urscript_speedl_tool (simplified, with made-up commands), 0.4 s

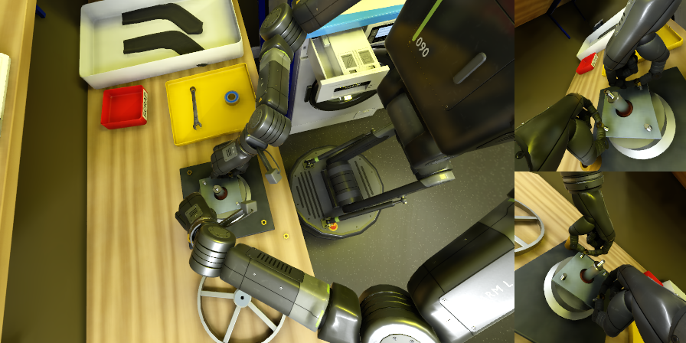R -111 627 196, -7 100 -2, -96 -8 -27, 1, tips 17 35 106, 19 57 107, 7 45 63, -10 43 56, -22 42 51. L -172 628 98, -5 100 6, 65 8 -75, 1, tips 17 -35 106, 18 -57 108, 7 -45 63, -10 -43 56, -22 -41 51. Base. Camera 710, -5 95 31, 100 6 0

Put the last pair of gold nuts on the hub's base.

right: speedl(in_tool([-0.007, 0.008, -0.024, 0.00, 0.00, 0.00]), a=5)
right: rq_move(255)
right: set_thumb([0.000, 0.000, 0.000])
right: set_index([0.000, 0.000, 0.000])
right: set_middle([0.000, 0.000, 0.000])
right: set_ring([0.000, 0.000, 0.000])
right: set_little([0.000, 0.000, 0.000])
left: speedl(in_tool([0.000, 0.001, -0.026, 0.00, 0.00, -0.02]), a=5)
left: rq_move(255)
left: set_thumb([0.000, 0.000, 0.000])
left: set_index([0.000, 0.000, 0.000])
left: set_middle([0.000, 0.000, 0.000])
left: set_ring([0.000, 0.000, 0.000])
left: set_little([0.000, 0.000, 0.000])
set_base([0.000, 0.000, 0.000])
